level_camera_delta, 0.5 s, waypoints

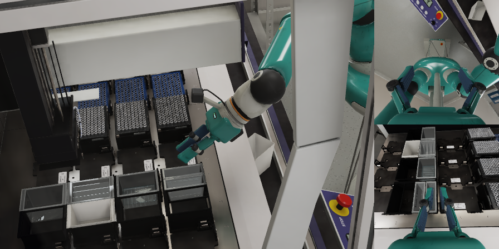R -79 917 1000, -78 62 -10, -13 0 99, 16. L 393 703 1156, 0 100 0, -79 0 62, 96. Camera 1014, -5 64 76, 100 8 0

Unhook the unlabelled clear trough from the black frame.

R492523499500500501500
